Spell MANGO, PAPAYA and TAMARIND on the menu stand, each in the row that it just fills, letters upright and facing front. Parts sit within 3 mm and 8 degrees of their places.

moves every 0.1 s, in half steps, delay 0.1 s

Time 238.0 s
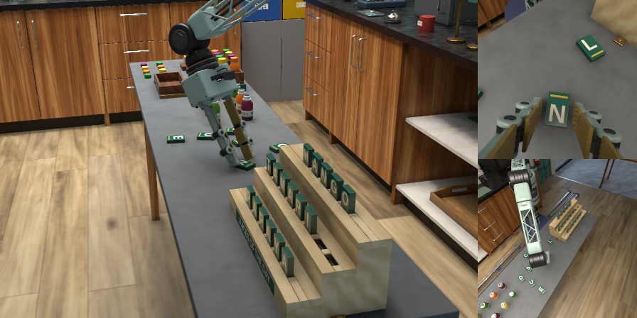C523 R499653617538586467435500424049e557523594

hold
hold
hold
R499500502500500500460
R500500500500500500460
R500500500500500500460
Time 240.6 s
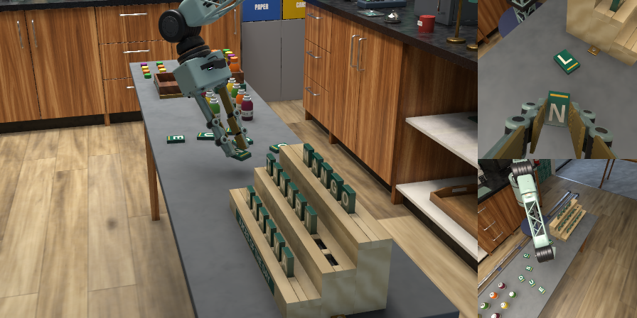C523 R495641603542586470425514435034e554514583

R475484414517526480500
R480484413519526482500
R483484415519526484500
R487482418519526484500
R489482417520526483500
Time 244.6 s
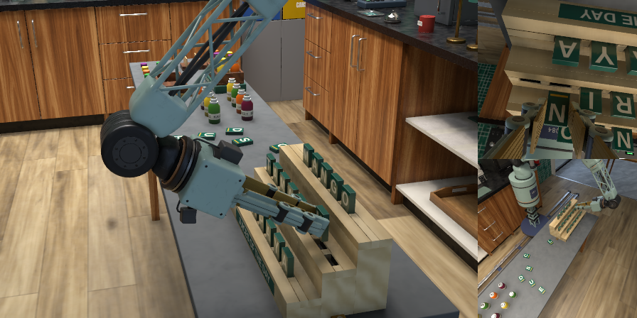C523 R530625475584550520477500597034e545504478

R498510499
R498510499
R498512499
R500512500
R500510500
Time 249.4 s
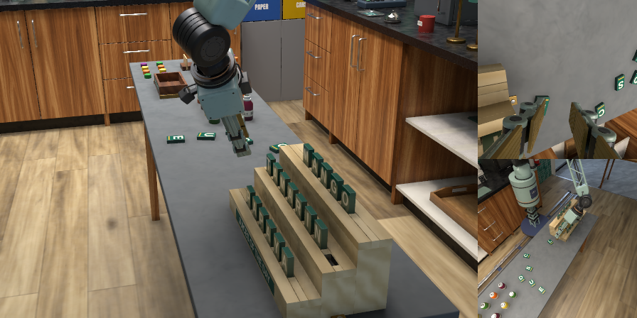C523 R500625573518582554492447584040e559463523

R495514611494492528500
R496516609491494526500
R499516609488496526500
R500518610487496528500
R502518611487496528500
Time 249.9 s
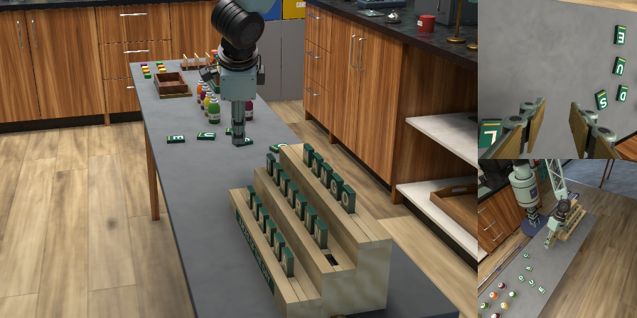C523 R499629603496588548500452588040e566457547

R502518608485498526500
R502520608482498527500
R503520610482498527500
R504522608481498526500
R503522607480498527500
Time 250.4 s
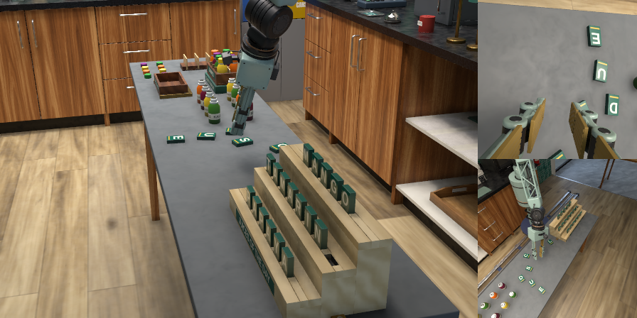C523 R499636636473590534509468594040e578460581

R500522610478496526500
R498522613478494526500
R498520610479494524500
R500520604479494522500
R499518592483494520500
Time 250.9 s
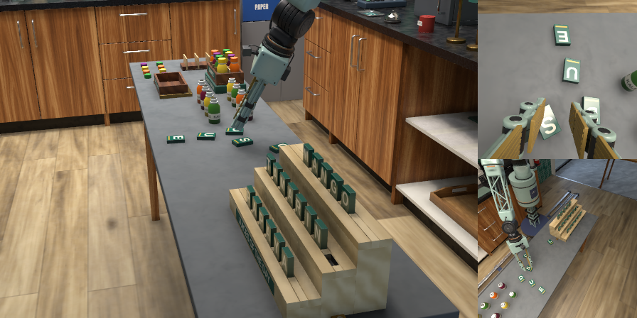C523 R500643664454588515511489599040e590472611

R499516574487494518500
R499510554489494514500
R502506534
R501504518498500506500
hold
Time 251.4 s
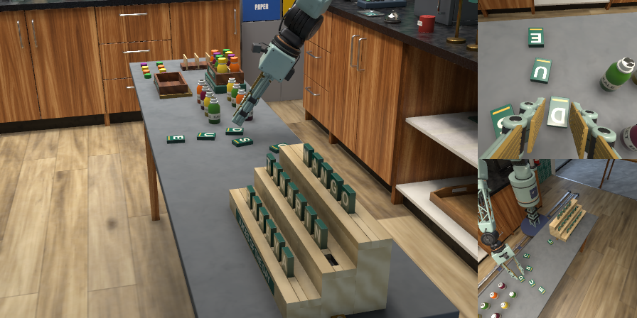C523 R500646679445584504507500600040e596482624

hold
hold
R500504500502500501510
R500510500
R500520500500500500500
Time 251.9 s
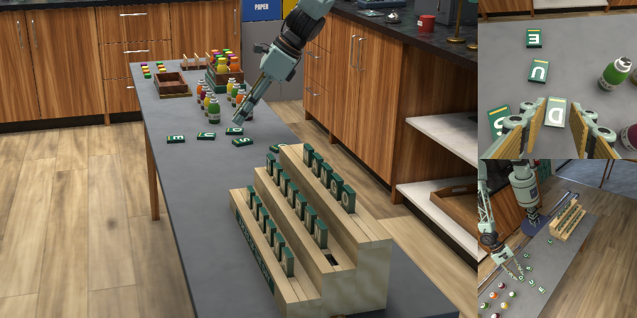C523 R500647679444583504508500600040e596483624

R499524502
R497526500
R500522500
R500516500
R500508500
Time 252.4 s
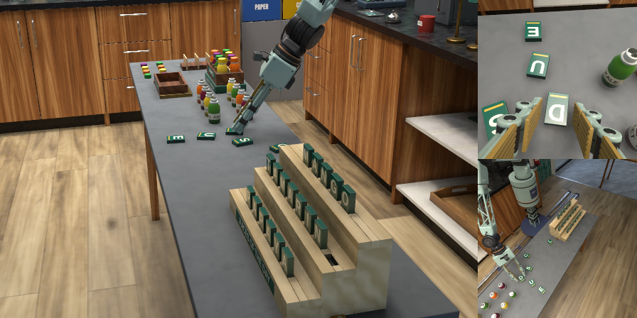C523 R500653679444583504507500600050e594488625

R500502500
hold
hold
R500500500500500500460
R500500500500500500460
R500500500500500500460
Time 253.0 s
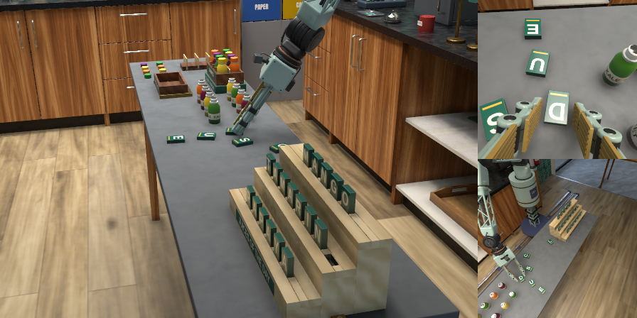C523 R500654679444583504507500600047e594488625

R500500500500500500460
R500500500500500500464
hold
R500496500
R500488500
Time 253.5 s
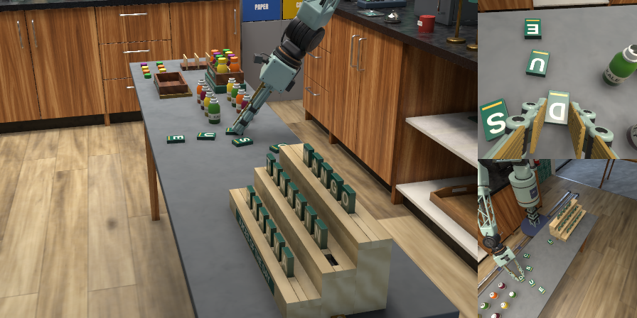C523 R500653679444583504507500600034e594488625

R498472489501500498500
R496454472502502497500
R489450447506502492500
R484456421510502487500
R481468401512502484500
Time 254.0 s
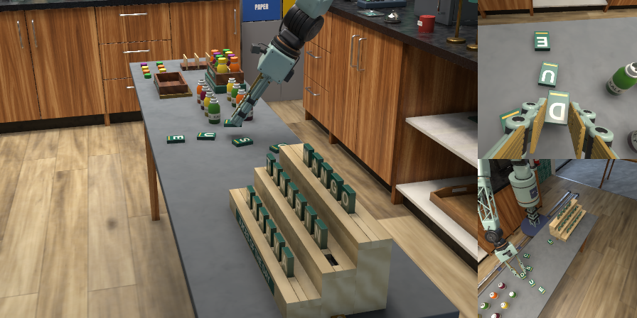C523 R498643669447584509509495600034e592475615

R483476392515502484500
R484480391515502484500
R485484389515500484500
R488484389513500482500
R492486387513500482500
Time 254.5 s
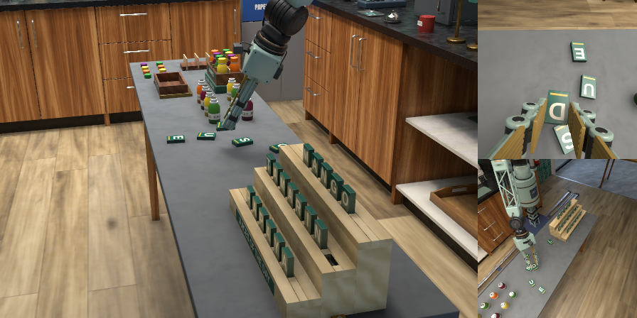C523 R493636641459589521509481598034e581461589

R494488388515500484500
R496490388516498482500
R500492386516498479500
R494484391516498482500
R501488388514500481500
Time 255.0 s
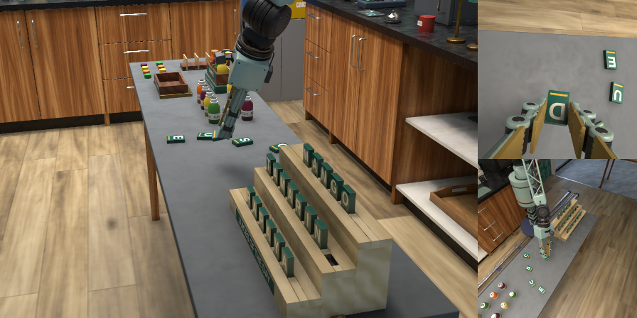C523 R491632614471590533504467594034e574456567

R498488392513500480500
R501488391513500480500
R503488392513500480500
R503486392510500480500
R504488391510502480500
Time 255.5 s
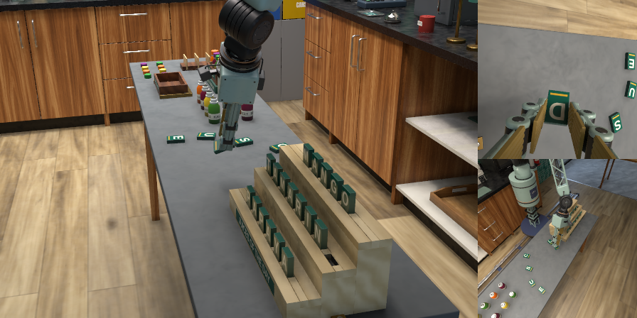C523 R492628585486589544497455589034e567454539

R507488393508502479500
R508488392508502479500
R510488393507502478500
R513488392504504478500
R514490394502506477500
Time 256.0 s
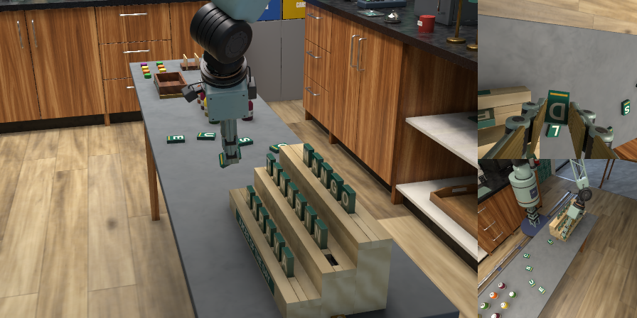C523 R495624552506586551488450586034e562458511

R516490395501506478500
R518490396500506477500
R520490396496508475500
R522492397494508475500
R526492398492508474500
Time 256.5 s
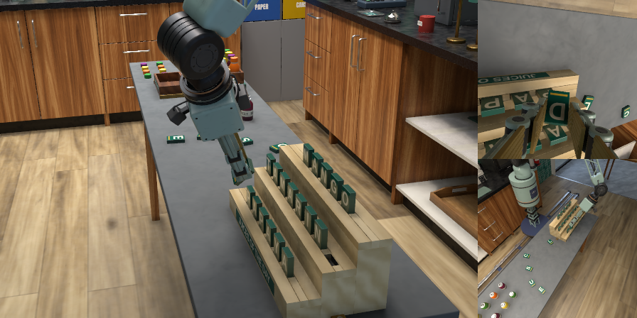C523 R501622526524583550483453587034e560463496

R530492400492508474500
R530494400490508473500
R534496401487508470500
R536496405485508469500
R539494407485510469500
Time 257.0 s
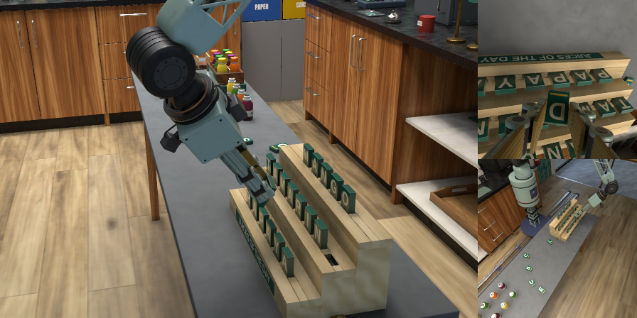C523 R510619498546578541477465591034e557472484

R541496411484510468500
R543498412482508467500
R545502416482508467500
R547504420483506470500
R545506429483506470500
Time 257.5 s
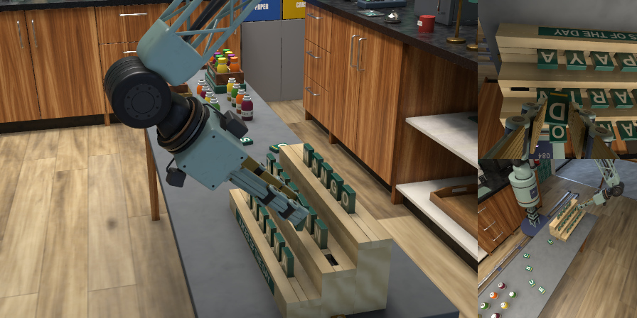C523 R523618473569567528475486596034e553485475

R540512443485506474500
R533524462490506480500
R526526479494504488500
R512522494496502495500
R504512501
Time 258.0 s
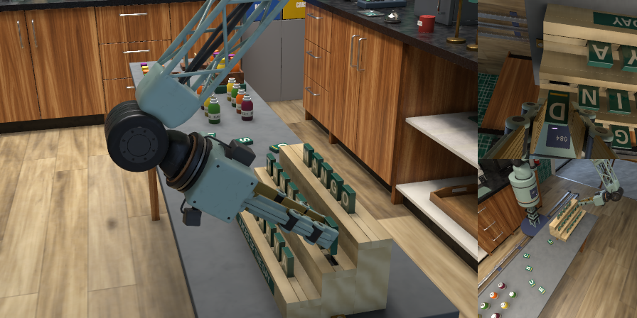C523 R532623461580556520476500597034e549497470

R500506503
hold
hold
hold
R500504500
